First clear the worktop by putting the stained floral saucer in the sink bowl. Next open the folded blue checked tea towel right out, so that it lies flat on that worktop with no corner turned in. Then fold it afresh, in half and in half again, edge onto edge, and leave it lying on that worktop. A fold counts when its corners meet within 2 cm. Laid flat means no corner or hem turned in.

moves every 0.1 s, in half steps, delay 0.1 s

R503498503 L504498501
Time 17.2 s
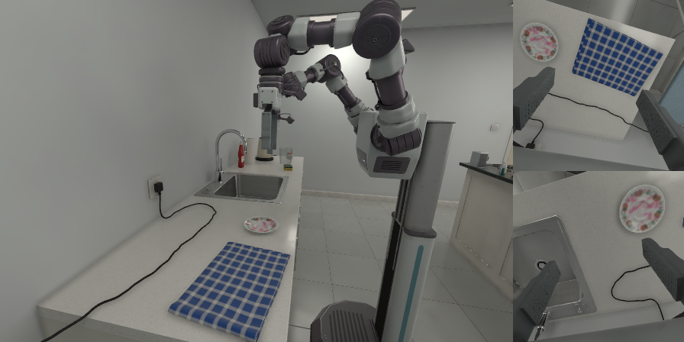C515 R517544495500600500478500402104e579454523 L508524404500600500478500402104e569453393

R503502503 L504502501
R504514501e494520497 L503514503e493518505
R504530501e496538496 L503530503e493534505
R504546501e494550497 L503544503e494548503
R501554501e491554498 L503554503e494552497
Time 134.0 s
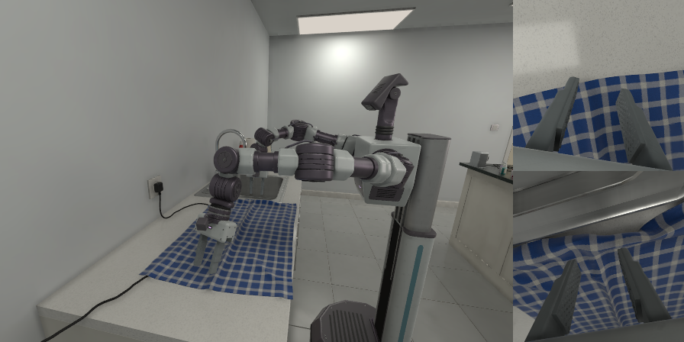C515 R499608524496598479597499478046e558526563 L464607377476591466418500557046e538532390

hold
hold
hold
L513512504
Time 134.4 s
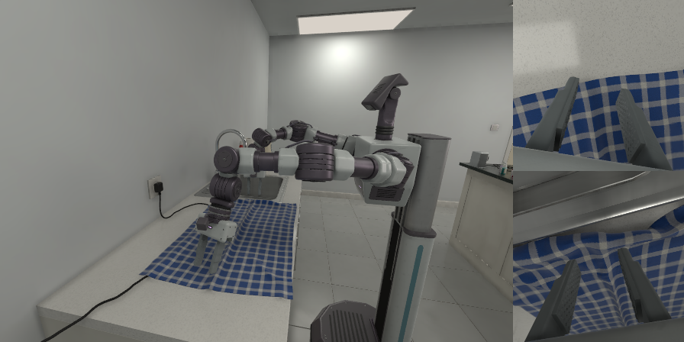C515 R497609525496598480597499478046e557526561 L464606377476591466418500557046e538532389

L524528503e504504490
L537542504
L541546505500502500500
L536544506
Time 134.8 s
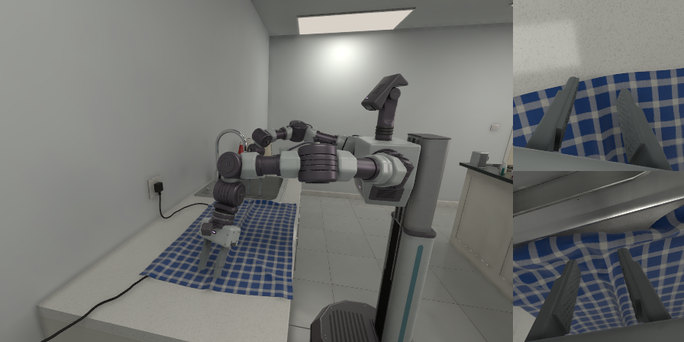C515 R497609525496598480597499478046e557527561 L467611378476591466418500557046e540532386

L526538505500500497500
L511524502
L506514497
L499506486
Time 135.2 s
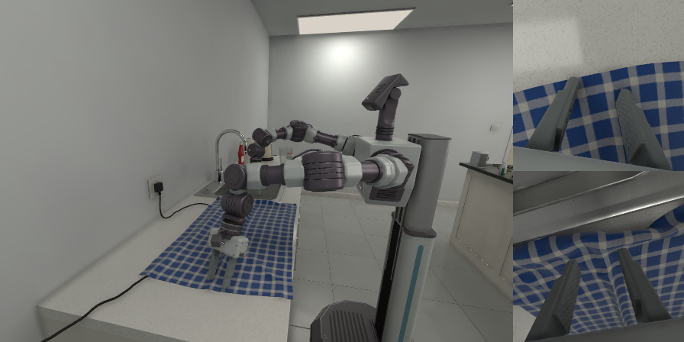C515 R498609525496598480597499478046e557526561 L472619378477591466418501557046e541536382

L496502475
L493502463
L493502463
L496496469
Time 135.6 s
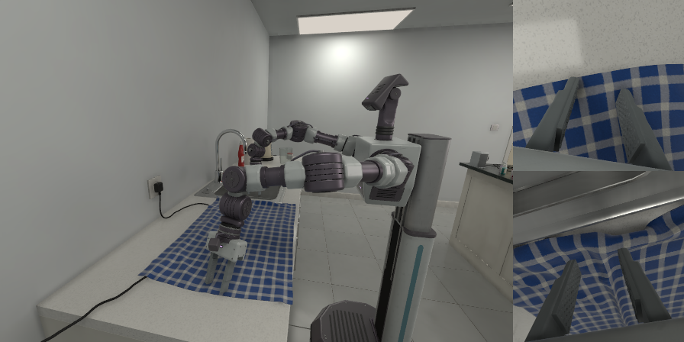C515 R498609525496598480597499477046e557527561 L471620375477591466418501557046e542537382

L496486480
L493466490
L489446500
L487438505
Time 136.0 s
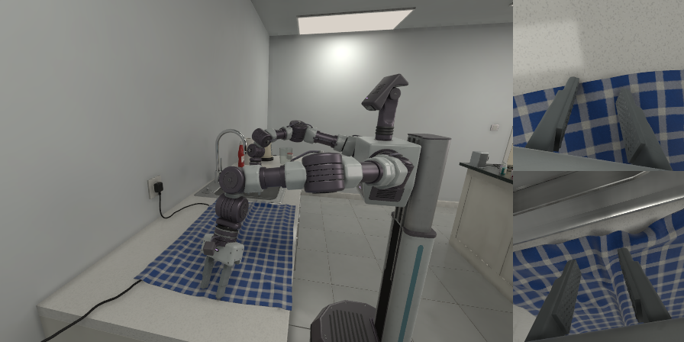C515 R497609524496598480597499478046e557527561 L469617370478591466418501557046e542536382

L487442505
L493462502
hold
L503498500
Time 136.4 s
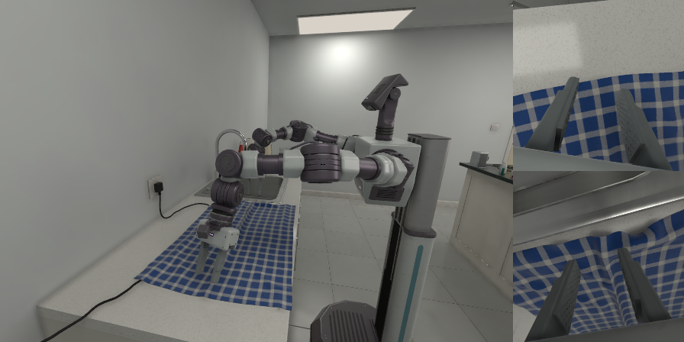C515 R497609525496598480597499478046e557527561 L466607370477591466418501557046e540531386

hold
hold
R528502488
R554506471
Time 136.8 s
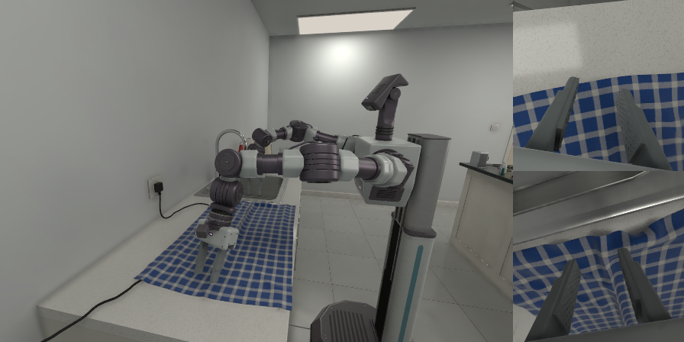C515 R497609525496598480597499478046e557527561 L466607370478591466418501557046e540532386

R579510456e516502539
R591512448
R597512442501500501500
R597516442
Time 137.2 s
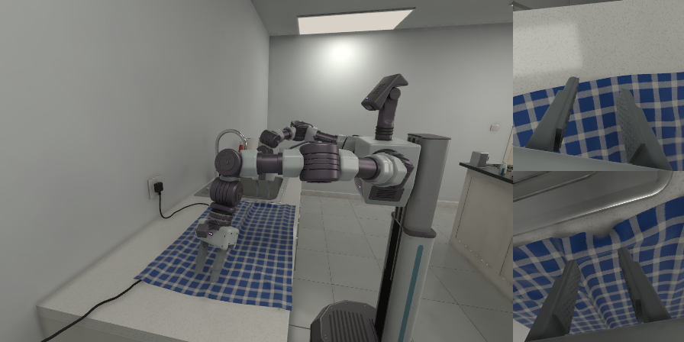C515 R508610518496598480597500477046e560527569 L466607370478591466418501557046e540531386

R593518447
R587522450499498499500
R572528460
R555532472e493520496
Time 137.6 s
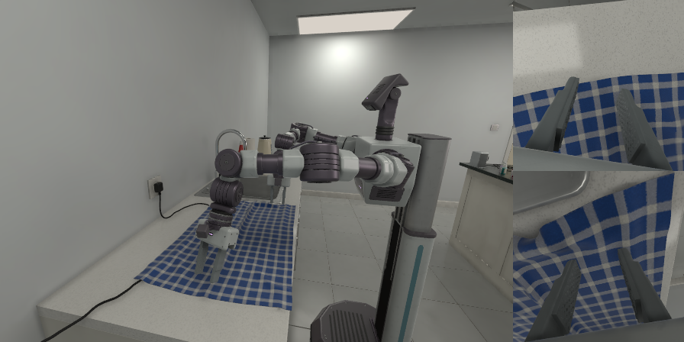C515 R528615506495598481597501478046e561530571 L466607370478591466418501557046e540532386

R535530486
R520522494
R517512496
R521504495
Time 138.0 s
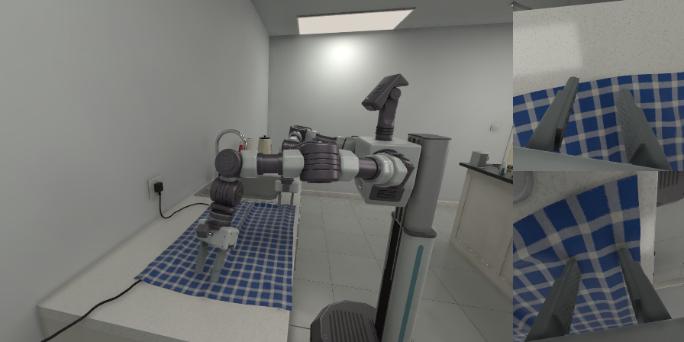C515 R536620502495598480598500478046e560533570 L466607370478591466418501557046e540532386

R524500495
R521494495
R511478500
R496460507
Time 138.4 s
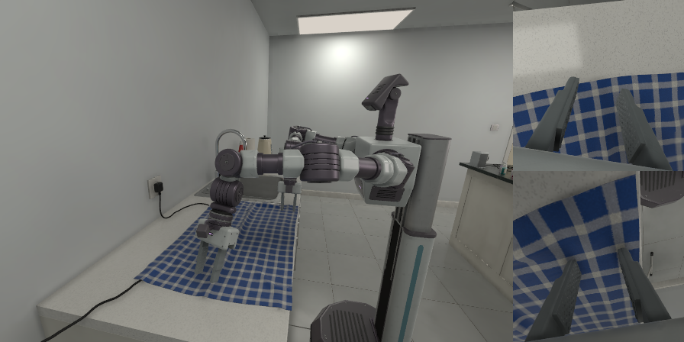C515 R540620501495598480598500478046e560533570 L466607370478591466418501557046e540532386

R468454523
R442460536
R421472547
R410478553e503484497
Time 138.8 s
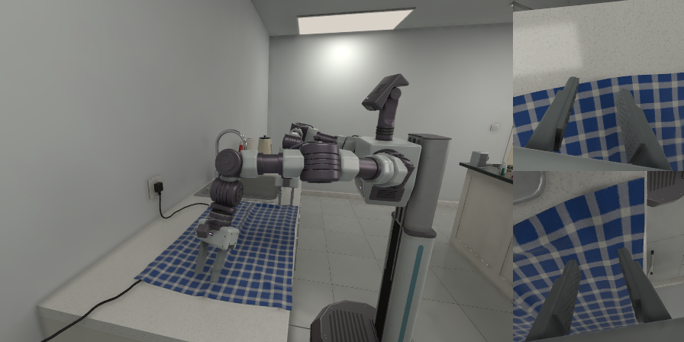C515 R534613504495598480598500478046e561529572 L466607370477591466418501557046e540532386

R408482556e497486486
R408482556e492488479
R413490550e488496472
R421498544
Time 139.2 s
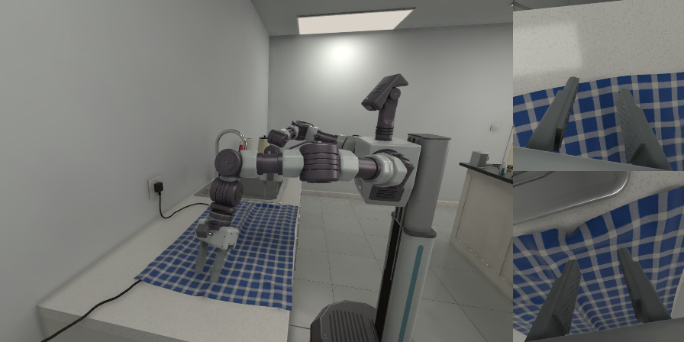C515 R515609515496598480598499478046e561526571 L466607370478591466418501557046e540531386

R434506537
R450510528
R472508515
hold
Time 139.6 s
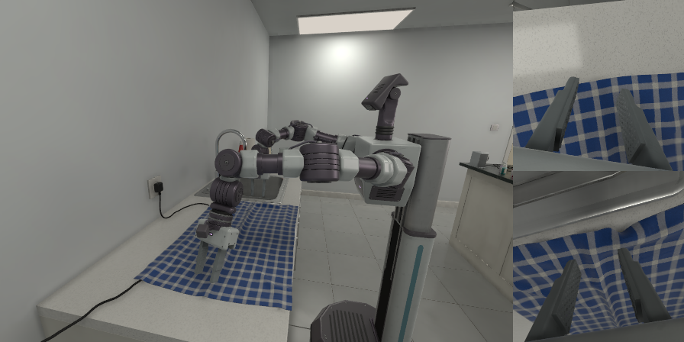C515 R501610522496598480598499478046e558527564 L466607370478591466418501557046e540531386

hold
R504498501
hold
R501504501 L503506503501498501500
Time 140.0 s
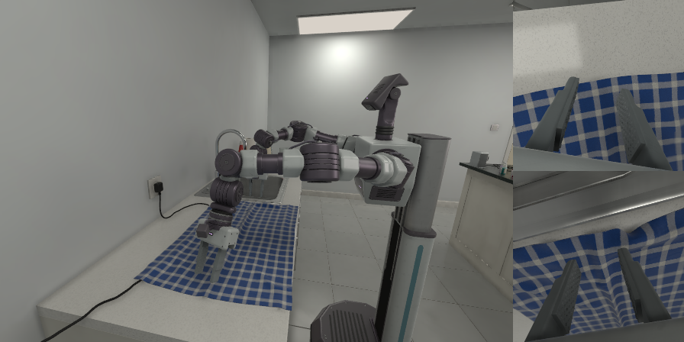C515 R500610522496598480598500478046e558527563 L466607370477591466418501557046e540531386

R501516499 L500518506500492503500
R501526499 L500532506499484501500
R501534496499502501500 L499542510500478500500
R500536497 L499544510500478500500
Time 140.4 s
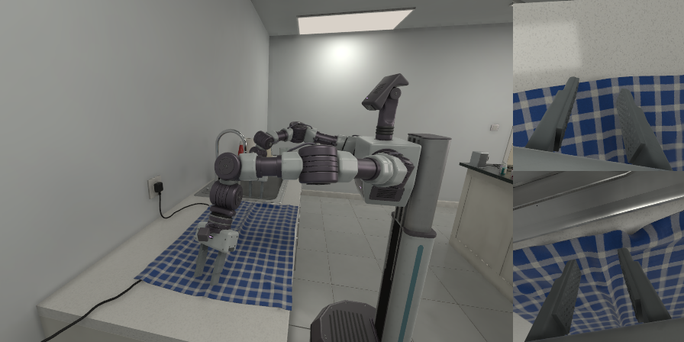C515 R500613522495598480598500478046e557529563 L466611371478591465415500553046e539534387

R501534499 L500540508500484503500
R501526499 L502528504500492503500
R504518498 L506518500
R504510501 L504510501
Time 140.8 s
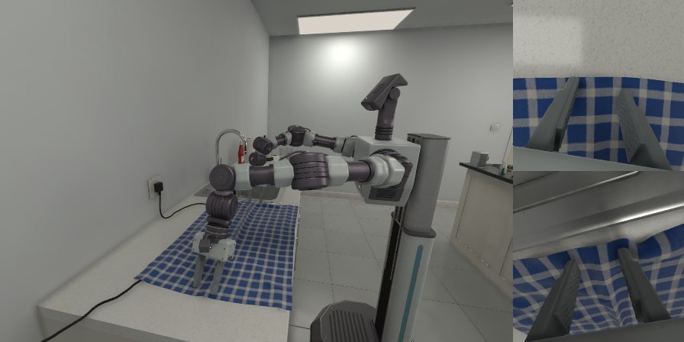C515 R499620522495598480597500477046e556533563 L465619372482591463410499543046e536539392

L506506503500500500500
hold
hold
R503514500500500500490 L501512499500500500490
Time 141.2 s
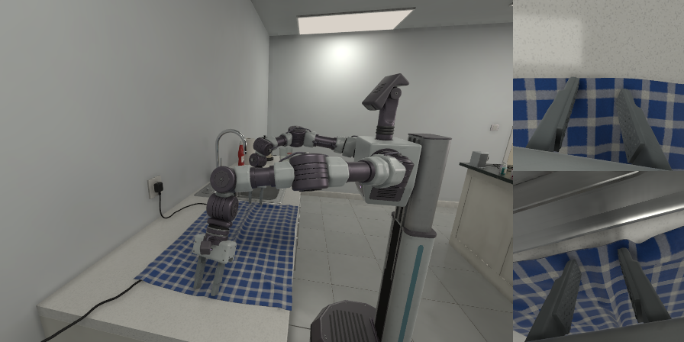C515 R499621521494598479597501477046e556534563 L465620372482591463409499542045e535540393

R501520499500500500490 L500516497500500500490
R501522499500500500490 L500518497500500500490
R499522501500500500490 L497518500501500499490
R499520501500500500490 L497518500503500500490
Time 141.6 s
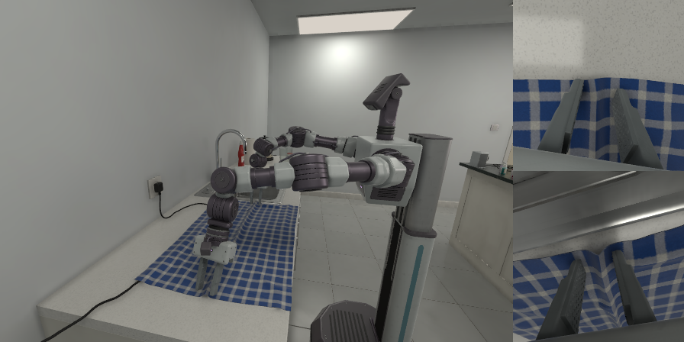C515 R500621521495598479597501477033e556535562 L465620371482591462409500542034e535541394

R499518501503500500490 L497516500501502501490
R501516501503500500490 L500514500500502500490
R501514501500500500492 L500512500500500500490
R501512501500500500494 L500510500501500499493
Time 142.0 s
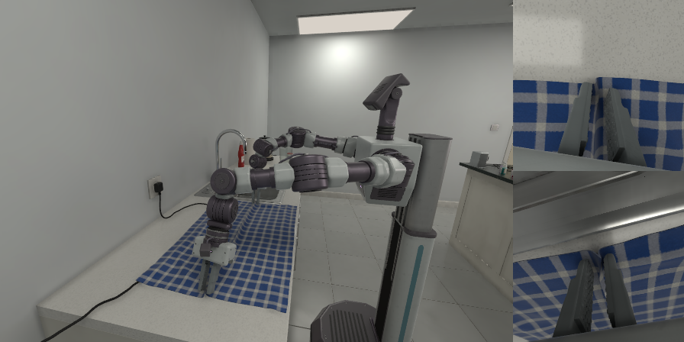C515 R499622521495598480597501478014e556535561 L465621371482591463409499542017e534541394

R500512503500500500500 L501510501500500500495
L501508501
R501510501
hold
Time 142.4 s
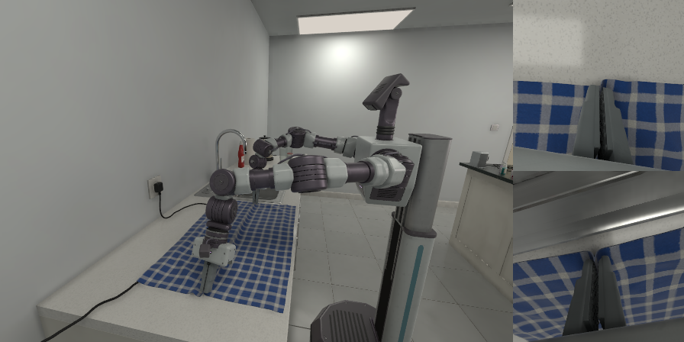C515 R499622521495598480597501478004e556535562 L465622371482591462409500542002e534542394

R496500504502500504500 L501498501503500503500
R488484508503500511500 L499480504506500508500
R475458510505500521495 L496454507509500519500
R468426514507498531500 L496426510512498528500
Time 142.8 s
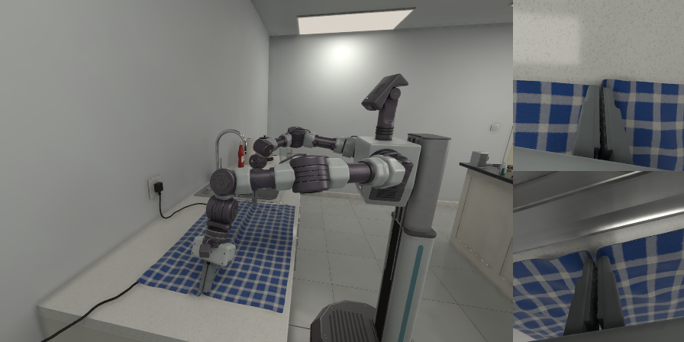C515 R497621522490598481597505478003e556535563 L463620371479591465409496542002e536541392

R464408516510498536500e521446522 L499408513514498532500e549458431
R463404517510498539500e522446517 L498406514516498533500
R457408517510498539500 L493408513516498533500
R453408519512498541500 L489408512516498533500
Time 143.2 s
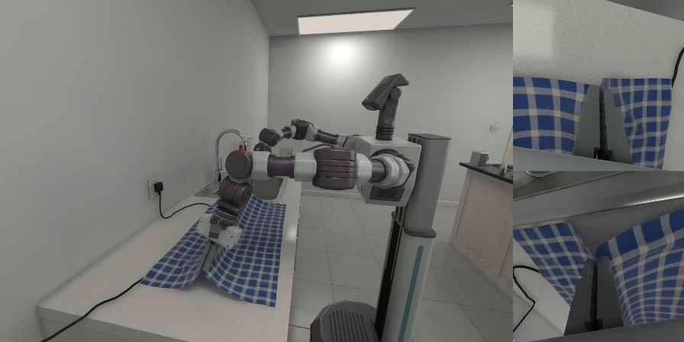C515 R489604524467594487593530480002e561525568 L462603373460587473412472539002e546532377

R453406516512498541500 L489406512516498533500
R457404517510500539500 L492406512516498533500
R460402517510500539500 L495404512514498535500
R460400517512498541500e517466505 L493402513514498535500
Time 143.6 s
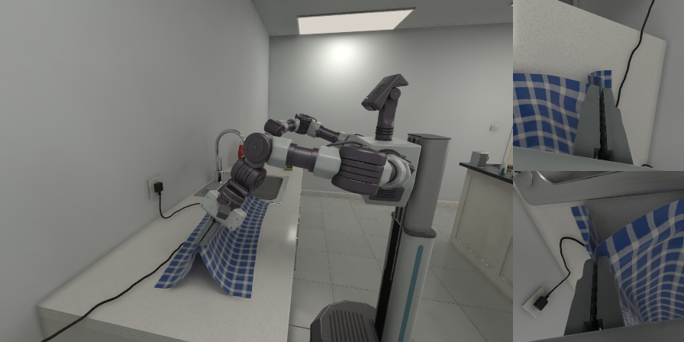C515 R479585527443582493582555484002e565517572 L460584375441578481421449534002e556530366

R458404516513498539500e517468502 L493404513516498533500
R458404516511498538500e514474502 L492406512516498533500
R465414514510498534500e511482502 L493416510513498531500
R472430512507500528500 L496430507510498525500
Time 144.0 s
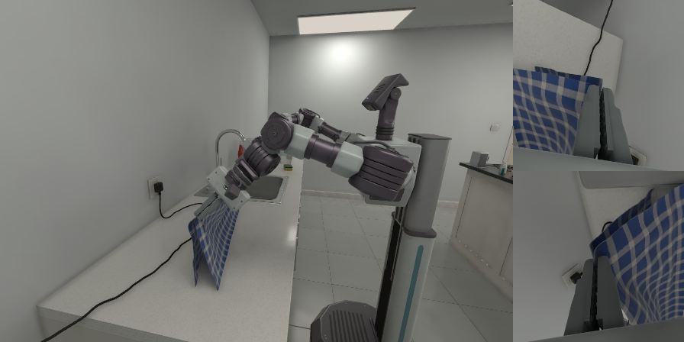C515 R472569530426567498567573490002e569510573 L458568377426566486433431527002e564530360

R483454509504500520500 L499452507508498515500
R493476507502500510500
R500492503 L502492504500500503500
hold
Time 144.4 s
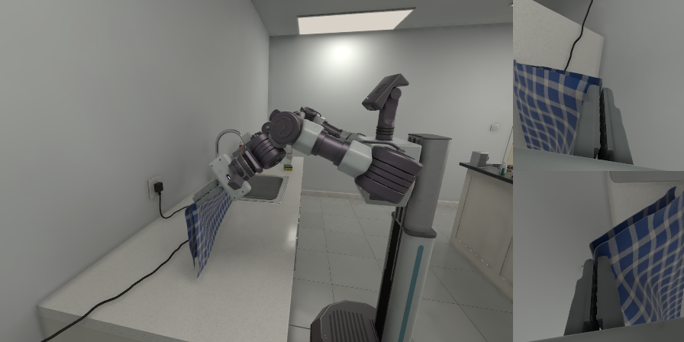C515 R467558532417556500556582493002e571508574 L457558378419558488441422522002e567530358

hold
hold
L504498501
hold
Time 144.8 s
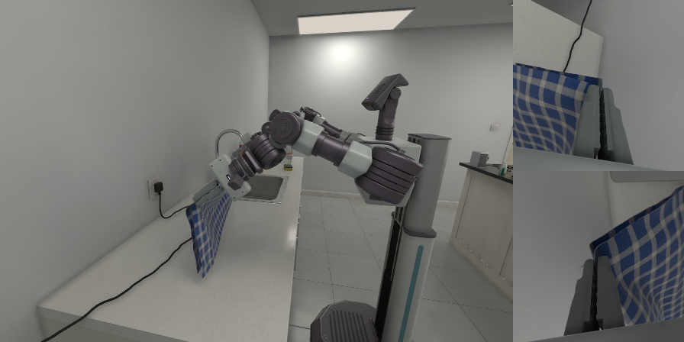C515 R467558531417556500556582493002e571508574 L457558378419557488442422523002e567530358

hold
hold
hold
hold
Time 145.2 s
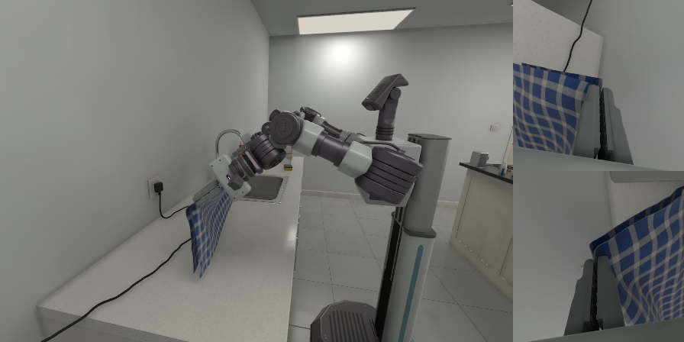C515 R467558531417557500556582493002e571508574 L457558378419557488442422523002e567531358

hold
R517512499500500494500 L516512501503500494500
R531528499499500486500 L530526500507502487500
R548546498500500476500 L547544499508504480500e508500494
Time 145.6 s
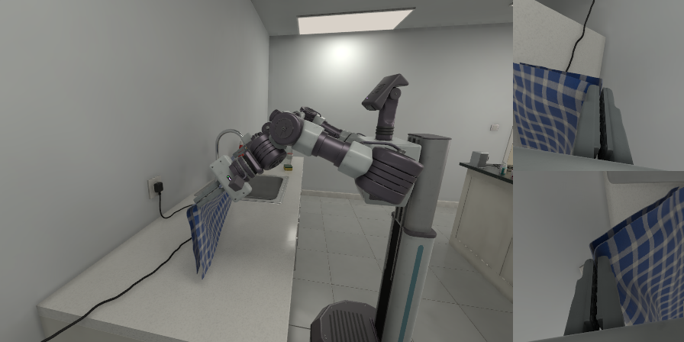C515 R469560531419558499558581493002e571508574 L459560378420559489440423522002e567531357

R559558498500500467500 L561556499509504476500
R569568496501500463500 L568568500509502473500
R576576497500500462500 L575578498507502469500
R579584497500500465500e490512496 L576584500504502469500
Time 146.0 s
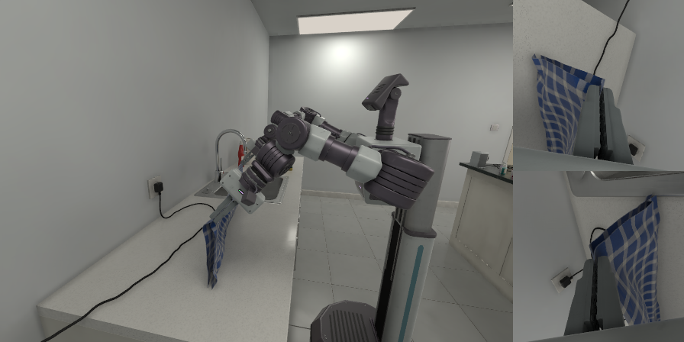C515 R480572530433574500574567493002e571508573 L470572377431572494428433519002e571532355

R581590498499500466500e490518499 L581586498503500470500
R582590497500500467500 L582586497502500472500
R585588496499500466500 L583586495502500472500
R583588495500500465500 L582588497500500470500
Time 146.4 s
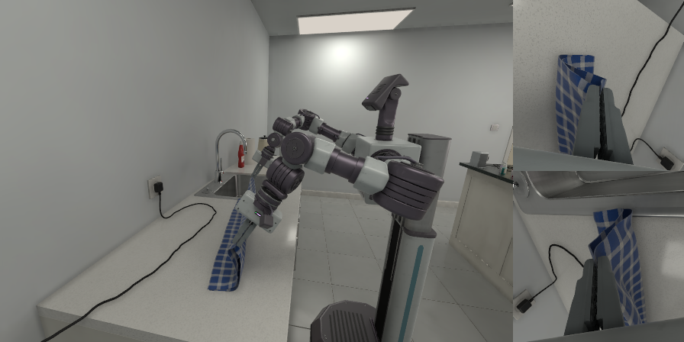C515 R496590530452588500587548493002e569512574 L485589377447585496416448518002e574537352

R583588495500500465500 L583588498500500470500
R579584497500500467500 L579584497502500472500
R578580498500500470500e483534495 L578580495500500473500
R568568497500500473500 L568566497500500476500
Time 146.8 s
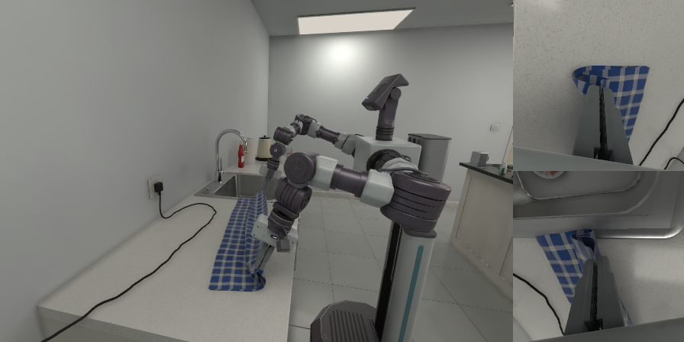C515 R511607529473596500596527493002e566518574 L501607376464593497408465518002e577541350

R557556498499500477500 L555554499502500480500
R542540498499500483500 L541540500501500484500
R528528499500500489500 L530526500500500489500
R517512499 L517510502
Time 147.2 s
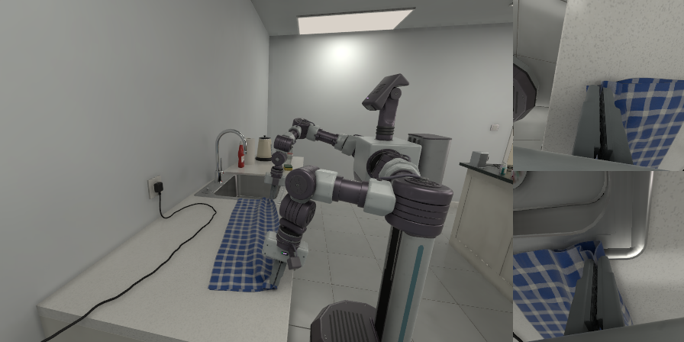C515 R521617528486599500599514493002e564524574 L510617375476597497404476517002e579544349

R507504501500500497500
L503498503501500499500
hold
hold
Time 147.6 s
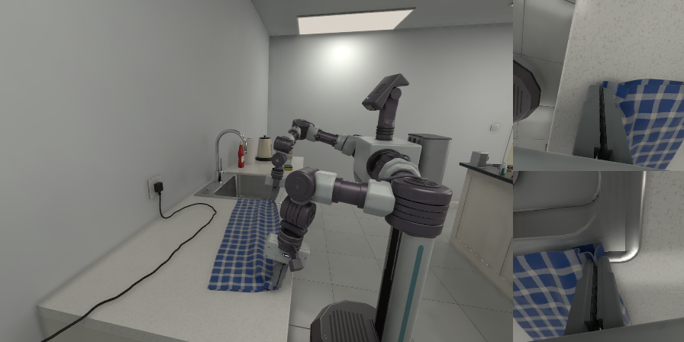C515 R523619528489599500599511493002e563525573 L512619375479598497404479517002e579544349

hold
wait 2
R501498501 L500498500
hold
hold
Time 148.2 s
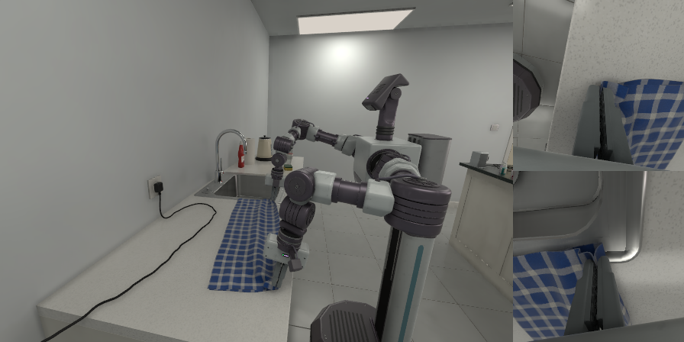C515 R522619528489599500599511493002e563525573 L512619375479598498404479517002e578544349

hold
R506498503 L506496503503500506500
R510498501 L510494504506500514500
R514498499 L514492502511502521500
R517496499 L517492502514502523500
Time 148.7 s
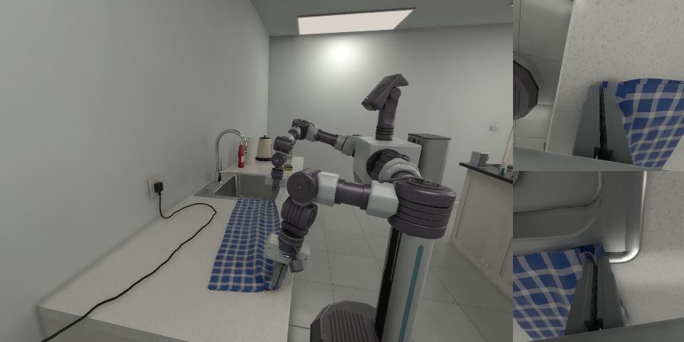C515 R523619528489599500599511493002e563525574 L512618375475597499405475517002e582545348

R516498501 L516492501514502521500
R511498502 L511492502512502516500
hold
R504500501 L503498503502500504500
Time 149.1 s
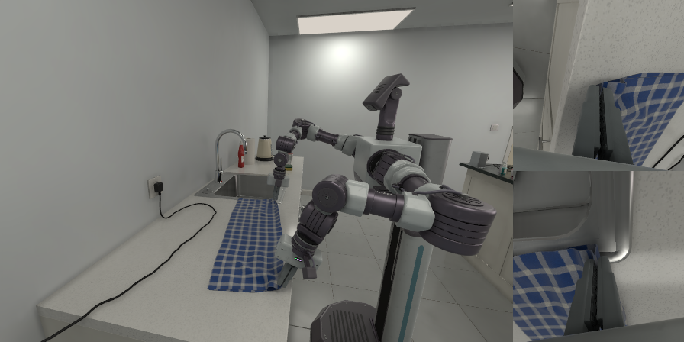C515 R525618528488599500599512493002e564525575 L515617375463593507409462516002e595550343

hold
hold
hold
hold
hold
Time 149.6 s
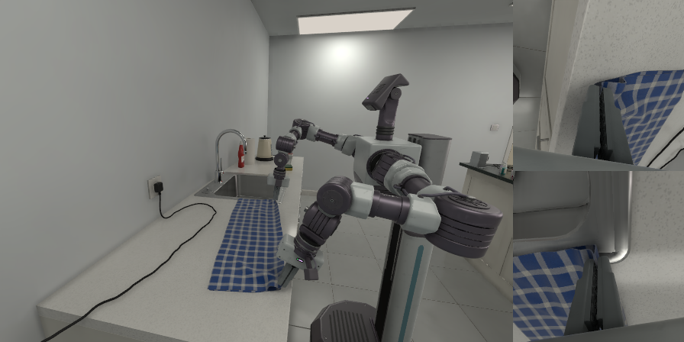C515 R525619528489599500599511493002e564525575 L515617376460591509410459515002e597551343

hold
Re497514503
Re495532506
Re493546510
Re492550506
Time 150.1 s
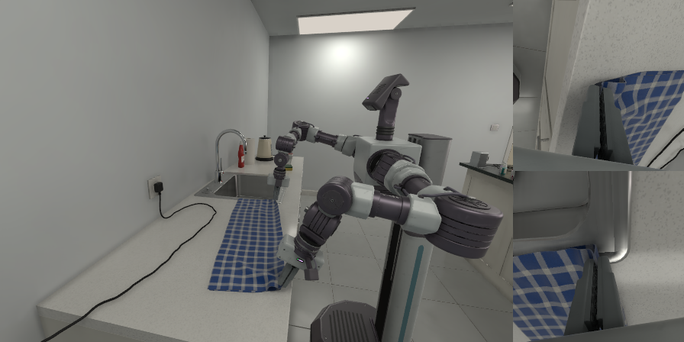C515 R526618528489599500599511493002e564527575 L515617375460591509410459515002e597551343

R501498501500500500540 L503496503500500500540
R501498501500500500540 L503496503500500500540
R501496501500500500540 L501494501500500500540
R504496501500500500539 L503494500500500500540
